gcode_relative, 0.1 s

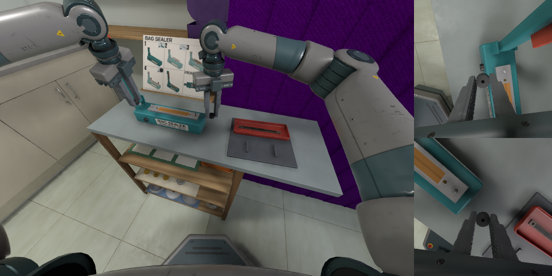R 591 -11 100, 0 0 -100, 28 -96 -1, 25. L 605 290 154, 25 4 -97, 93 -29 23, 26. Base. Camera 135 2 449, 68 1 -74, 1 -100 0

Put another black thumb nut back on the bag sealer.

T1 G91 G1 X2.6 Y7.9 Z4.8 A0.0 B-0.2 C-3.9 S0.0
T2 G91 G1 X11.5 Y-4.5 Z-2.2 A-0.2 B2.5 C0.2 S0.0
